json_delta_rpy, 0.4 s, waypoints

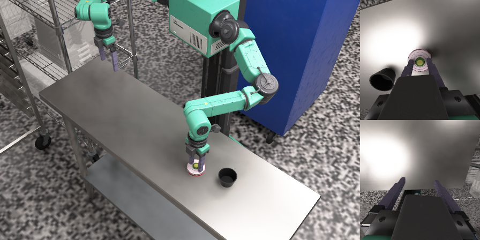R 445 -121 189, 0 0 -100, 0 -100 0, 80. L 443 400 28, 0 0 -100, 0 -100 0, 36. Camera 1030 960 1164, -45 -50 -74, -75 66 1

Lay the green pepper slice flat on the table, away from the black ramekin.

{"right": {"position": {"x": 0.6, "y": 1.0, "z": -0.7}}, "left": {"rotation": {"roll": -0.5, "pitch": -0.3, "yaw": 0.1}, "grip": 0.38}}
